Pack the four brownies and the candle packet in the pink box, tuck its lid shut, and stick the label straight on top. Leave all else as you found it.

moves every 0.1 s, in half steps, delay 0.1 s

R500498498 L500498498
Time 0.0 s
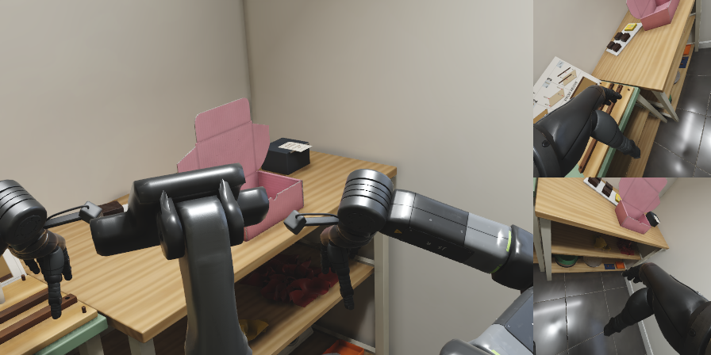C521 R519638476500600500482500598096t515488623i521606624m504606625r487607622l472604602e595620436 L403630472500600500519500402096t515512623i521394624m504394625r487393622l472396602e354617401

hold
Li501500500r500511501l500502501
Li502500500m501500500r500542494l502524507
Li502500500m502500500r502563467l506554496
Lr503551448l507561468
Ll504538454
Ll502511463
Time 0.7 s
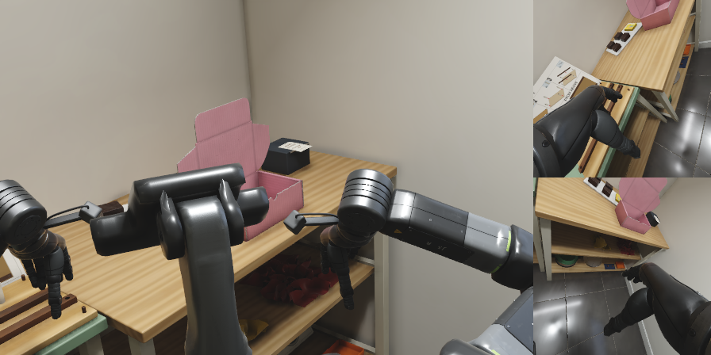C521 R519638476500600500482500598096t515488623i521606624m504606625r487607622l472604602e595620436 L403630472500600500519500402096t515512623i523394624m506394625r489457591l477450598e354617401

Ll500500484
Li501502501r500500495l501500494
L496500496500504502500t500494501i501509501m500506500
L490504492502512502500t500489501i500513501m500512500
L482510490504520504500t500492501i500507500m500512500
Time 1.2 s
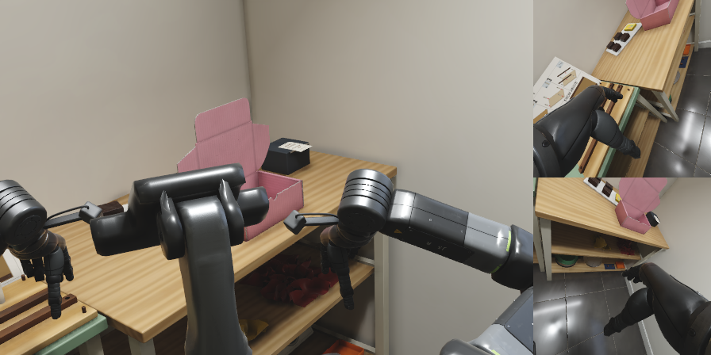C521 R519638476500600500482500598096t515488623i521606624m504606625r487607622l472604602e595620436 L403630472499600500517500402096t515511623i524398625m506395625r490460567l479461560e354617400

L474514486504526506500t500494500i500503500m500505500
L470516484504532508500t500498500
L470516484504534508500t500490501i500505500m500503500r500499498
L470516484504534508500t500498500i500501500m500502500r500499500
L470516484504532508500t500492501i500502500m500504500r500500499
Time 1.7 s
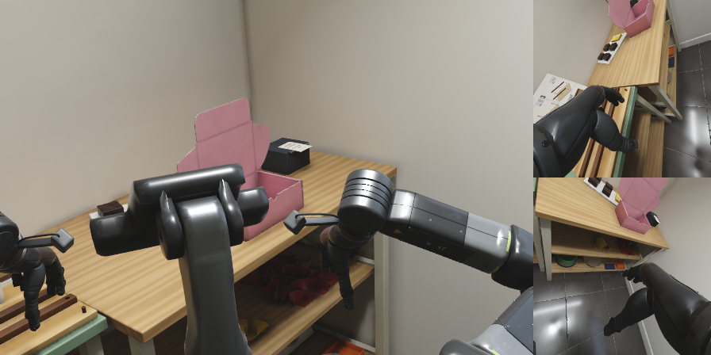C521 R519638476500600500482500598096t515488623i521606624m504606625r487607622l472604602e595620436 L396634469494600504492503400078t515500624i524407626m506406625r490460566l479461559e349621390

L470516484504532508500t500502500i500499500m501500500r500500501
L472516486504532506500
L476514488502528506500t500504499m500499500
L480510490502522504500
L488504492502512502500
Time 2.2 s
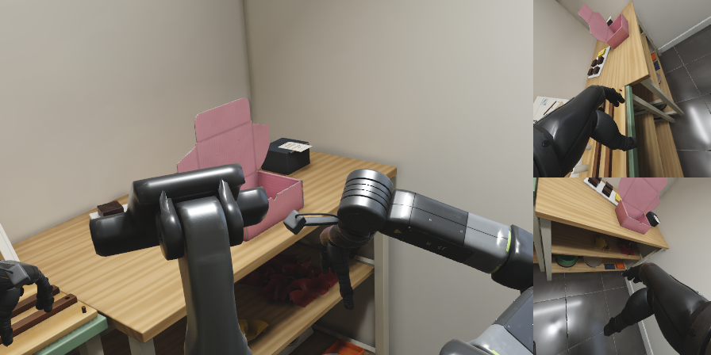C521 R518638476500600500482500598096t515488623i521606624m504606625r487607622l472604602e595620436 L388639466489599509464505407075t515498625i524408626m507408625r490460566l479461559e345624380

L496500496500504502500
L502498498
hold
hold
hold
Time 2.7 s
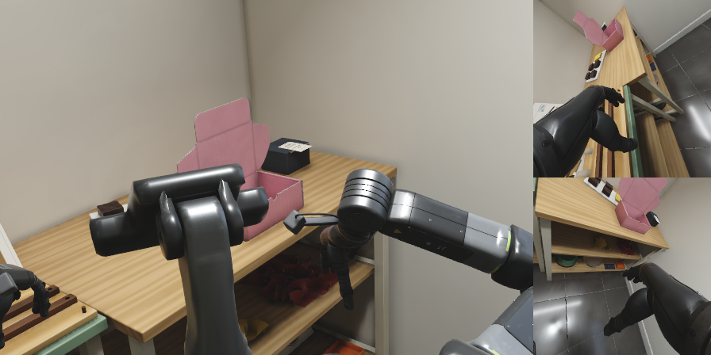C521 R518638476500600500482500598096t515488623i521606624m504606625r487607622l472604602e595620436 L386640465488599510459505409076t515499624i524408626m506408625r490460566l479461559e345625378

hold
L502496496
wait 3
B502499500
B506496501
B511493503
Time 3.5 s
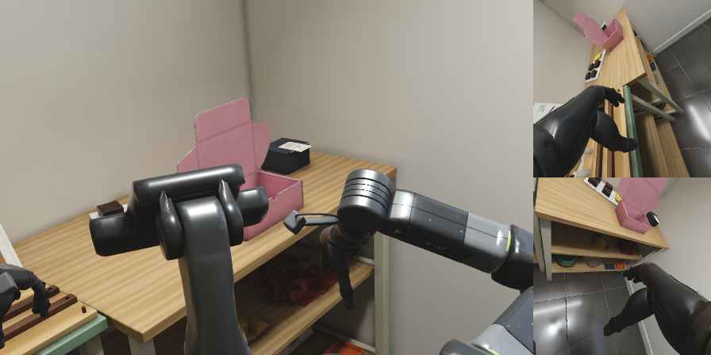C521 R518638476500600500482500598096t515488623i521606624m504606625r487607622l472604602e595620436 L387640465488599510459505409076t515499624i524408626m506408625r490460566l479461559e345625378

B516489505
B522485506
B528481507
B533478508
B538475510
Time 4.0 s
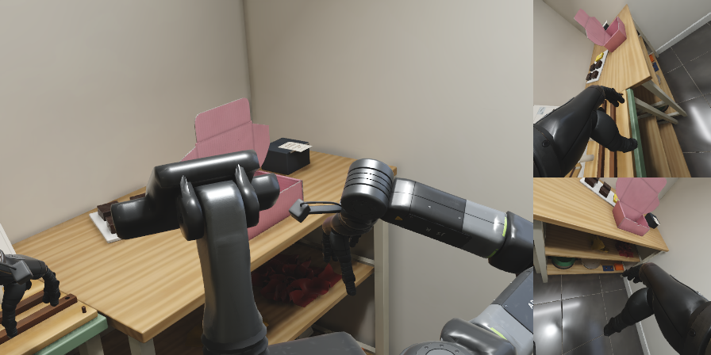C521 R521638488500600500480500598096t515488623i521606624m504606625r487607622l472604602e598620450 L389640474488599510460505408076t515499624i524408626m506408625r490460566l479461559e349625387

B541473511
B545470511
B549468512
B553466513
B555465514
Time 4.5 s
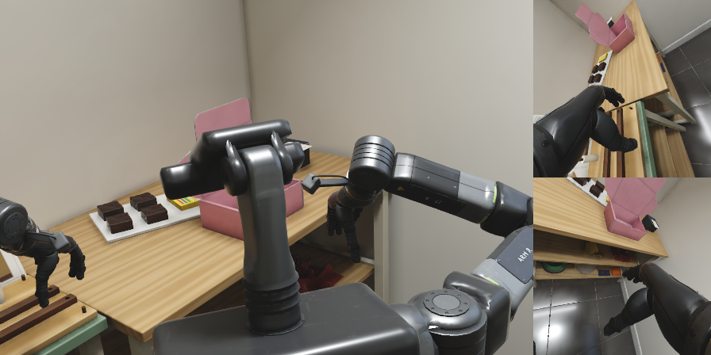C521 R526638516500600500476500597096t515488623i521606624m504606625r487607622l472604602e605620481 L395640496488599510464505407076t515499624i524408626m506408625r490460566l479461559e359625407

B557463515
B559461515
B560460515
B560461515
B560461516
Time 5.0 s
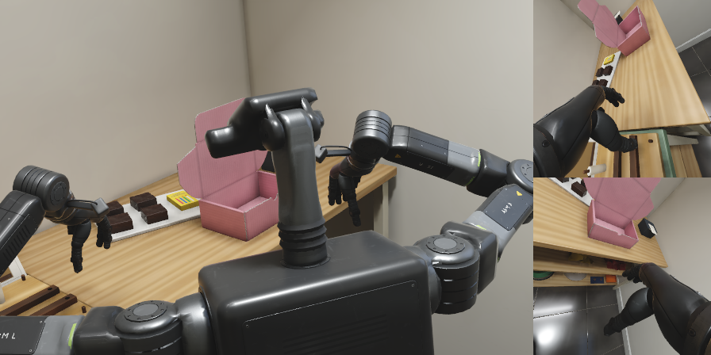C521 R531638553500600500470500596096t515488623i521606624m504606625r487607622l472604602e611620522 L401640527487599509469505405076t515499624i524408626m506408625r490460566l479461559e370625435

B559461515
B560461515
B556463514
B555464514
B552466514
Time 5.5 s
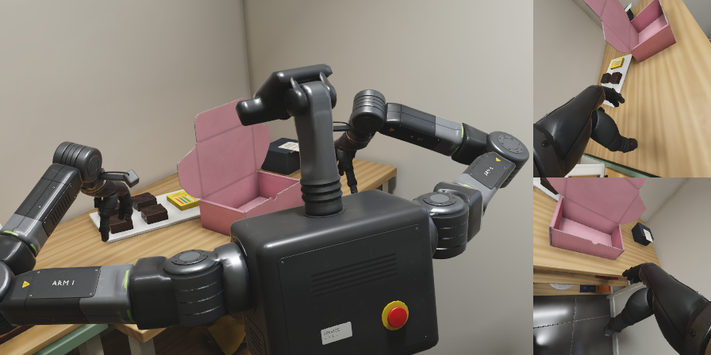C521 R534638592500600500465500594096t515488623i521606624m504606625r487607622l472604602e616620565 L406640558487599508475504403076t515499624i524408626m506408625r490460566l479461559e380625465

B549468513
B546470512
L500498498 B541473510
B537476509
B533479508
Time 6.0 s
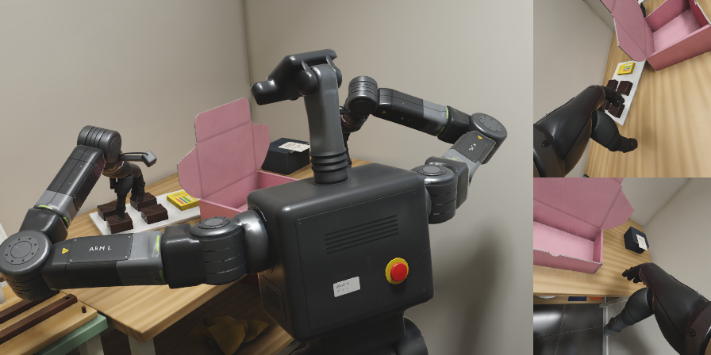C521 R535638624500600500460500592096t515488623i521606624m504606625r487607622l472604602e618620601 L408640583486599507480504402076t515499624i524408626m506408625r490460566l479461559e387625489

B528482507
B522485506
B517488505
B511492503
B505496501
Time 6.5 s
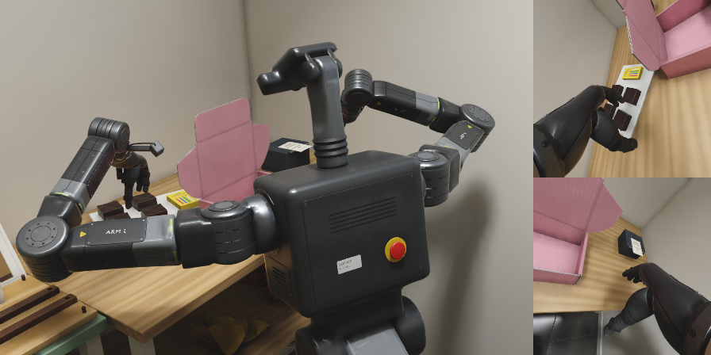C521 R534638640500600500458500591096t515488623i521606624m504606625r487607622l472604602e618620620 L409640597486599507482504402076t515499624i524408626m506408625r490460566l479461559e390625502

hold
hold
hold
hold
hold
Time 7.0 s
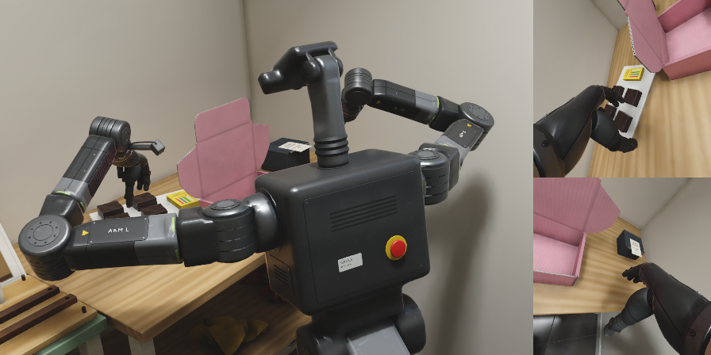C521 R534638641500600500458500591096t515488623i521606624m504606625r487607622l472604602e618620622 L409640598486599507482505402076t515499624i524408626m506408625r490460566l479461559e390625503

hold
hold
L500498500
L498502516500508502500
L496508536500518504500
L492512556502526504500
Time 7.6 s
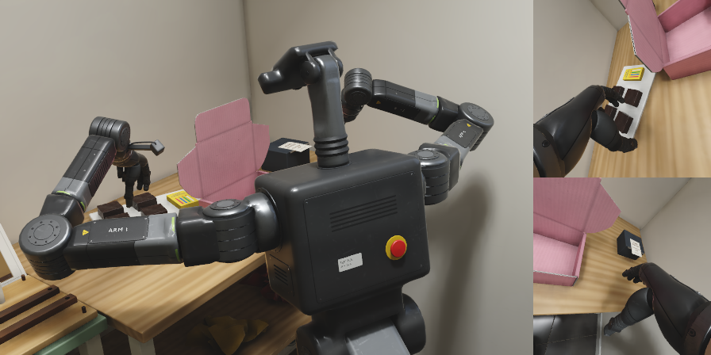C521 R534638642500600500458500591096t515488623i521606624m504606625r487607622l472604602e618620622 L409640601486599508478504402076t515499624i524408626m506408625r490460566l479461559e390625507

L490516570504532506500
L488518574502536508500
L488518576502536508500
L488516576504536506500
L488516576504536508500
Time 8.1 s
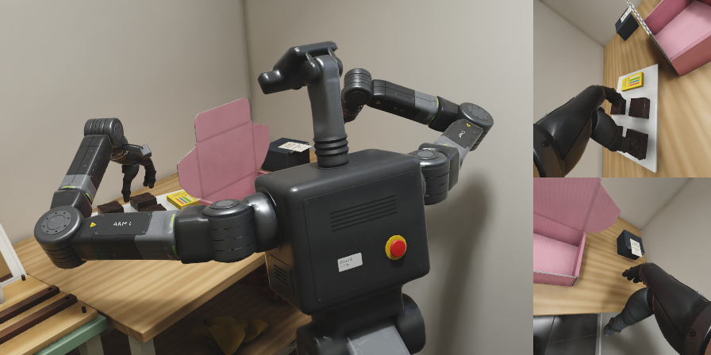C521 R534638642500600500458500591096t515488623i521606624m504606625r487607622l472604602e618620622 L406645618484598513452504412076t515499624i524408626m506408625r490460566l479461559e392628521

L488516576504536508500
L488516578504536508500
L486516576502536508500e540486590
L486516572502534508500
L490512558504528506500
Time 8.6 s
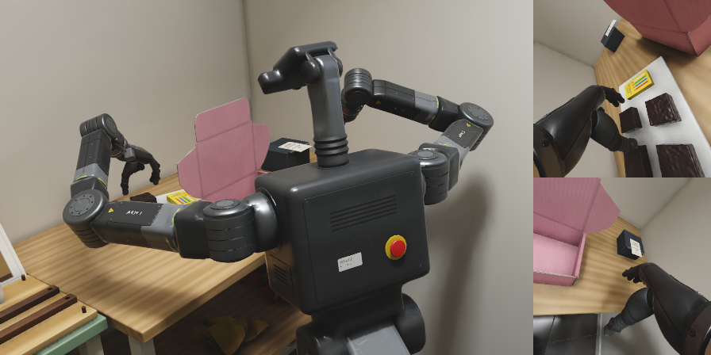C521 R534638642500600500458500591096t515488623i521606624m504606625r487607622l472604602e618620622 L402650640484597520426502433076t515499624i524408626m506408625r490460566l479461559e400628544

L494508542504520506500
L496502520502510504500
L498500504500504502500
hold
hold
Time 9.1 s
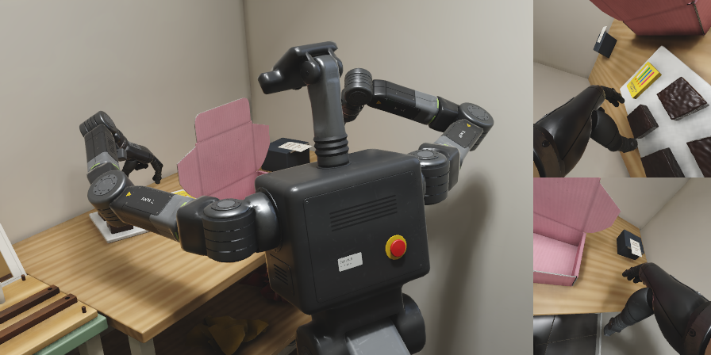C521 R534638642500600500458500591096t515488623i521606624m504606625r487607622l472604602e618620622 L401652650484596524416500446076t515499624i524408626m506408625r490460566l479461559e408625557

hold
L498512500
L496528500500498500500
L496544500
L498552500t500496500i500502500m500503500
